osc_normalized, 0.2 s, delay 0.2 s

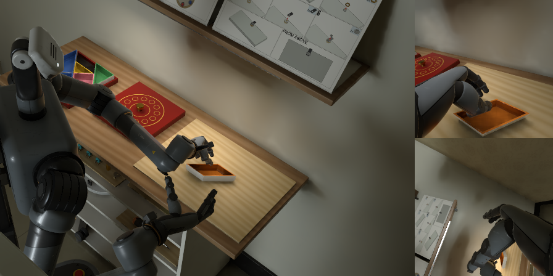R 355 -317 406, 53 84 13, 82 -48 -31, 96, tips 17 -13 122, 29 106 123, 6 107 125, -18 107 121. L 624 29 72, 51 -21 -84, -35 -93 1, 20, tips 17 -29 123, 25 -65 125, 6 -65 125, -13 -40 66. Base. Camera -78 -1035 1399, 39 61 -69, 89 -44 12

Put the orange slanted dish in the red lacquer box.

[0.000, 0.000, 0.000, 0.000, 0.000, 0.000, -1.00, 0.000, 0.000, 0.000, 0.000, 0.000, 0.000, 0.000, 0.000, 0.000, 0.000, 0.000, 0.000, 0.002, -0.003, -0.045, 0.000, 0.000, 0.000, 0.60, 0.000, 0.000, 0.000, 0.000, 0.000, 0.000, 0.000, 0.000, 0.000, 0.000, 0.000, 0.000, 0.000, 0.000, 0.000]
